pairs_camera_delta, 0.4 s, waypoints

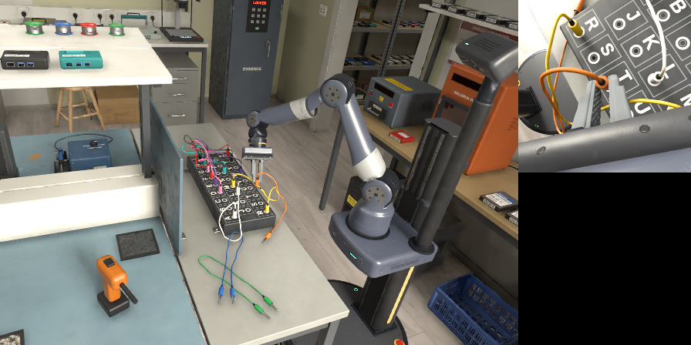R -9 25 1508, -2 100 -5, -98 -3 -18, 12. Base. Camera 924, 12 -85 -52

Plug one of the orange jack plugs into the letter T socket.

position x=-1 y=+0 z=-1 rotation rx=+0.0 ry=+0.0 rz=-0.1 grip=-12 | base forward=+0 left=+0 turn_left=+0.0
